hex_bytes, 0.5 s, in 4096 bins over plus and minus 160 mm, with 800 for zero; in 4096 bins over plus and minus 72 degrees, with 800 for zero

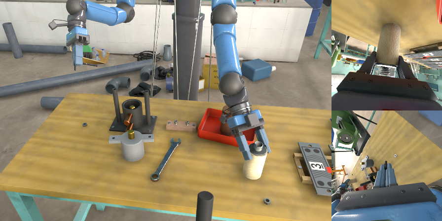R -343 437 940, 5 74 -67, -68 52 52, 5. L 264 574 581, 29 67 -68, 92 0 39, 58. Base. Camera 662, -1 58 81, 100 2 0

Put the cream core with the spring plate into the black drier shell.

800800800800800800FFF6CF7C26838088038087EA800800800
